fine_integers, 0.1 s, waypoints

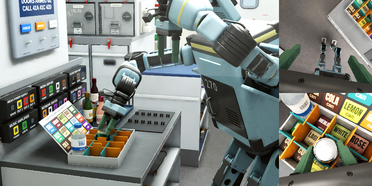R 561 -132 89, 52 14 -84, 26 -97 0, 51. L 400 163 435, 0 0 -100, 0 -100 0, 110. Base. Camera 916 1370 639, -31 -92 -25, -95 32 0
56094,-13182,8898,-29154,-3872,-8608,5146,40023,16281,43525,31386,41,54,11000,0,0,0

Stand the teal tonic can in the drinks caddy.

56114,-13173,8819,-29092,-3883,-8618,6246,40064,16259,43594,31407,26,5,11000,-9,-50,4
